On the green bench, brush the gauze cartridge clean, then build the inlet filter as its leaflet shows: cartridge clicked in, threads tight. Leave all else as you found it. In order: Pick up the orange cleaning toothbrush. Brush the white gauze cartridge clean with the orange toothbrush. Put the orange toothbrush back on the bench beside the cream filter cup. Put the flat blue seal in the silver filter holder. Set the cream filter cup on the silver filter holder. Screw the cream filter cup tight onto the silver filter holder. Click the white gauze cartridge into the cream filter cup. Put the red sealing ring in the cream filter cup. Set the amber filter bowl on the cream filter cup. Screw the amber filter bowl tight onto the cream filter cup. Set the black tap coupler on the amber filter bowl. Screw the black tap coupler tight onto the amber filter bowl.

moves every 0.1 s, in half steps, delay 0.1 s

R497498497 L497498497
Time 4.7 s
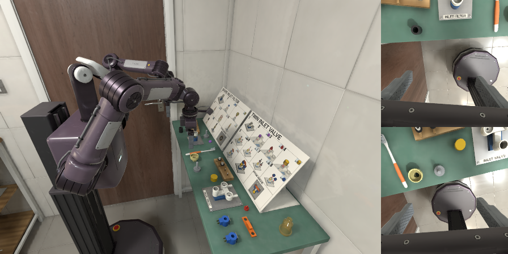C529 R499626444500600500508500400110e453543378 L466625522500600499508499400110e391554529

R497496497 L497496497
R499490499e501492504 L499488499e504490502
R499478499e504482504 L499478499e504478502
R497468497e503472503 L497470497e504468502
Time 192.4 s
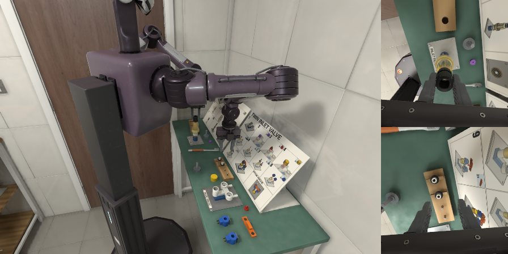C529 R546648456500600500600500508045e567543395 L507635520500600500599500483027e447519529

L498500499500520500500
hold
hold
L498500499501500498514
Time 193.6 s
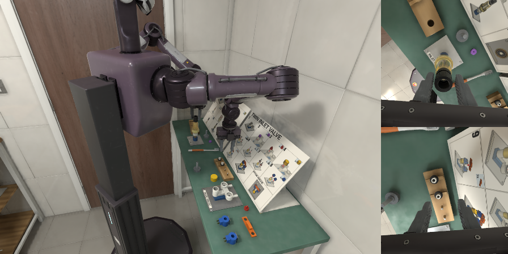C529 R546648456500600500600500508045e567543395 L508635520500600500591500458037e448517527

L497498501500434500500
L497498501500406500500
L496500498499396497500
L496500498499394497500
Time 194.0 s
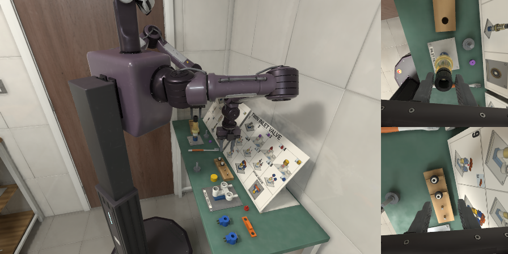C529 R546648456500600500600500508045e567543395 L508635520500600500600500504037e447521530

L496500500500392500500
L497498501500392500500
L498498499500392500500
L496500498500392500500
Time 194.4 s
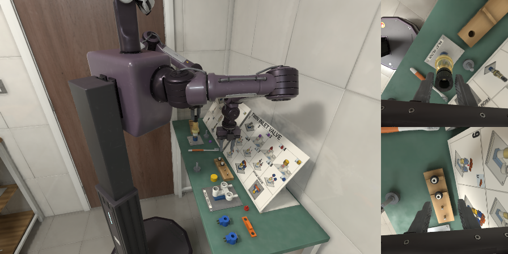C529 R546648456500600500600500508045e567543395 L508635520500600500565500576037e444528535

L496500500501392498500
L497498501501392498500e495526509
L497498501498392499500
L498500499498392499500
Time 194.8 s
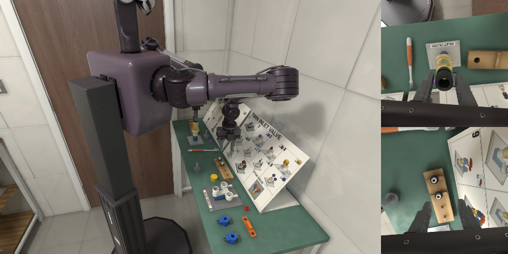C529 R546648456500600500600500508045e567543395 L508635520500600501487499599037e442535538

L496500498500392500500e501520503
L496498498500392500500e503506499
L496498498500392500500e503504499
L496498500500400500500e504496497
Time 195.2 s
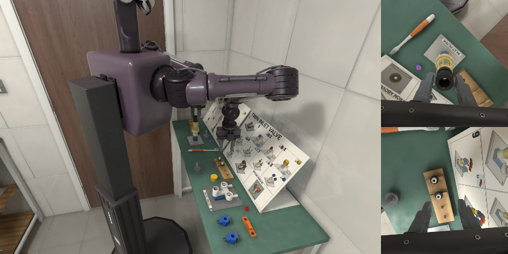C529 R546648456500600500600500508045e567543395 L508635520500600500418500557037e441539539

L496500500500438500500
hold
hold
L497498501501500498463
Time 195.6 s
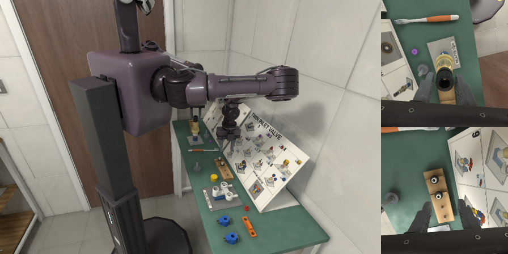C529 R546648456500600500600500508045e567543395 L508635520500600500401500512037e441538539

hold
L496498498500500500500
hold
hold
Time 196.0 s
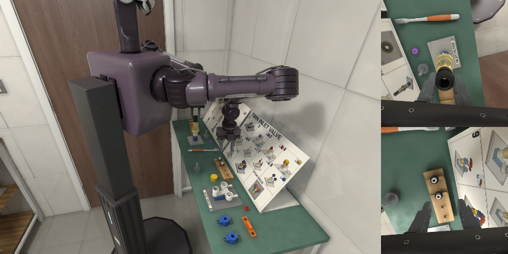C529 R546648456500600500600500508045e567543395 L508635520500600500401500512028e441538539

hold
L498500499500502500500
L498500499500514500500
L498502499500534500500
L498502499500566500500
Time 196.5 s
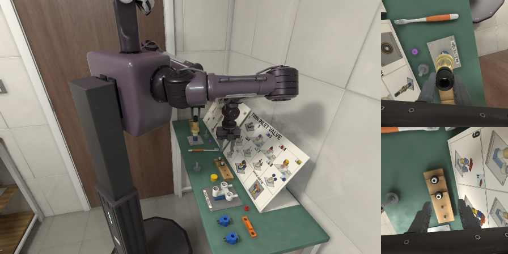C529 R546648456500600500600500508045e567543395 L508635520500600500401500516027e441538539

L498502499500594500500e513476489
L496502498502606501500
L496502498502608501500
L496502498502608501500
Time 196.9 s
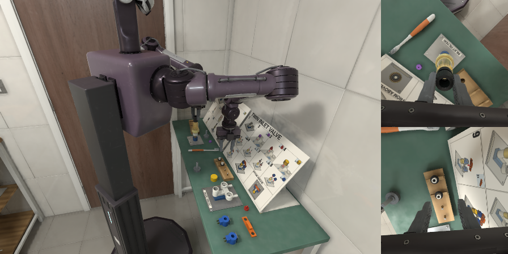C529 R546648456500600500600500508045e567543395 L508635520501600500431500572027e442533537

L496502498502608501500e516472483
L496502500502608501500
L496502500502604501500
L497502501502586501500
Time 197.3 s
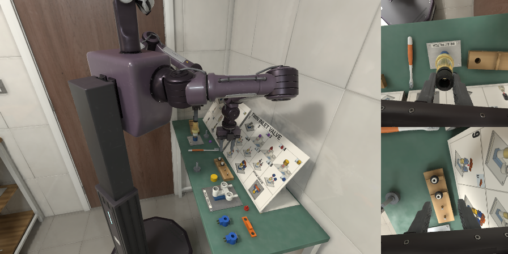C529 R546648456500600500600500508045e567543395 L508636520501600500506500600027e444527534

L497500501502566501500
L497500501503558499500e506500497
L497500501503556499500
L496500503500554500500e504500497
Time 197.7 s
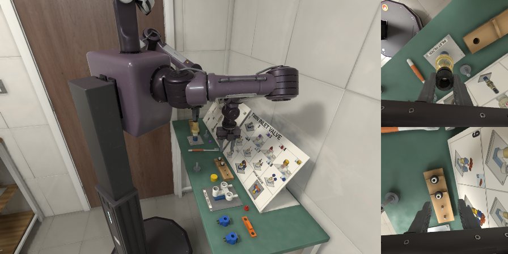C529 R546648456500600500600500508045e567543395 L508636520500600500557500582027e446524532

L496500503500554500500e502508501
L496500503500548500500
L497500501500540500500
L499500502503530499500
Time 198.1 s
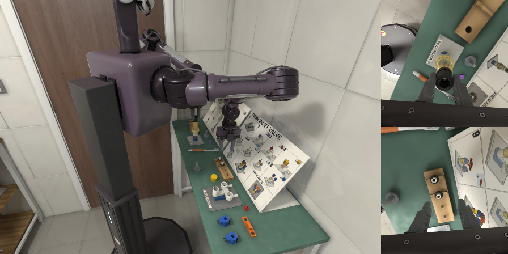C529 R546648456500600500600500508045e567543395 L507636520500600500583500556028e446524532

L500500500503520499500
hold
hold
L497500501500502500515
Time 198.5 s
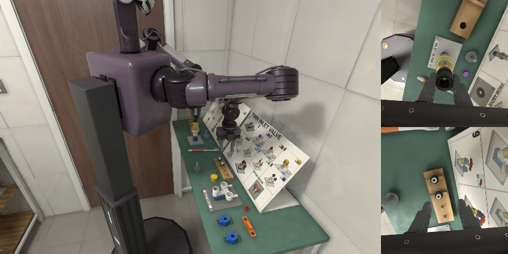C529 R546648456500600500600500508045e567543395 L508636520500600500591500542027e446523531

L497500501501502498512
hold
hold
L496500500500500500500
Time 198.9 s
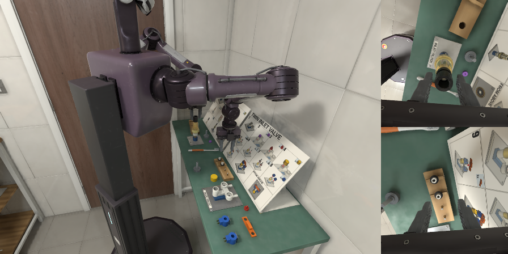C529 R546648456500600500600500508045e567543395 L508636520500600501591499542042e446523531

hold
hold
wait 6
L496486500
L494470499
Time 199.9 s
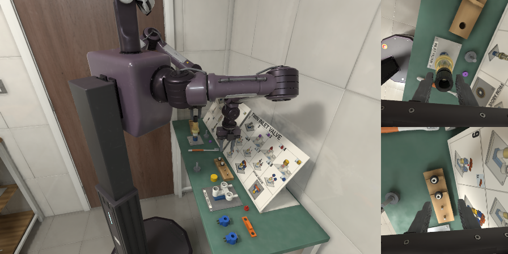C529 R546648456500600500600500508045e567543395 L508636520500600501591500542039e446523531

L488448496
L476434489
L452446474498500499500
L429474462
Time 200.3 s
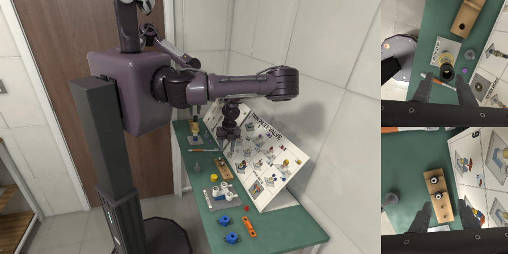C529 R546648456500600500600500508045e567543395 L505626519500600501591499542039e441516532

L427506459
L437528466
L456532476499500502500
L475524487
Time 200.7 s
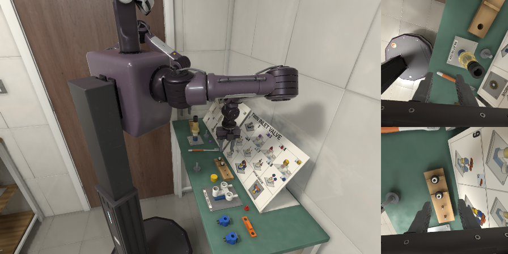C529 R546648456500600500600500508045e567543395 L491625511501600500591499542039e432515535

L489512494
hold
L496498498
hold
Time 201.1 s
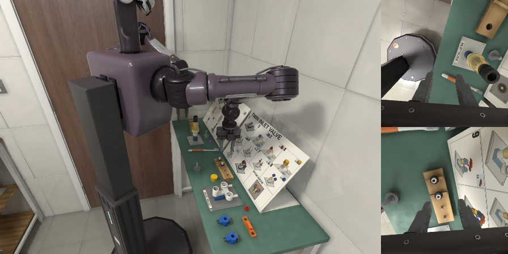C529 R546648456500600500600500508045e567543395 L488629510500600500591500542039e432516536

hold
hold
hold
hold
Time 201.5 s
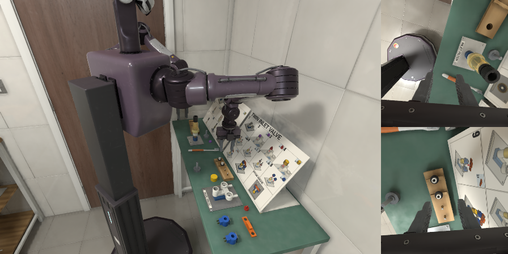C529 R546648456500600500600500508045e567543395 L488629509500600500591500542039e432516536

hold
hold
hold
hold
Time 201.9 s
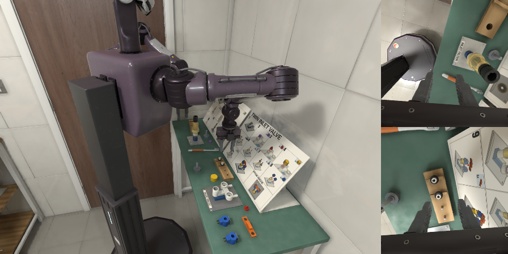C529 R546648456500600500600500508045e567543395 L488629509500600500591500542039e432516536

done
